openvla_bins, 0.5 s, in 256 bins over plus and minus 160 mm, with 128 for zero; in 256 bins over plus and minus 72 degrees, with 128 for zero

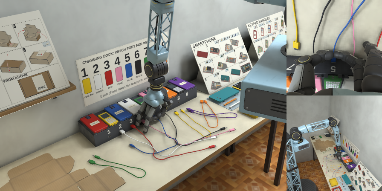R 66 114 1436, 3 85 53, -78 35 -52, 0, tips 0 -12 159, 30 95 176, 0 7 161, -30 95 176. Base. Camera 822, -8 -87 -48

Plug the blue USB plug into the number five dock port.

126 127 129 124 124 131 0 128 130 126 128 129 128 128 125 126 128 129 128 128 128 128
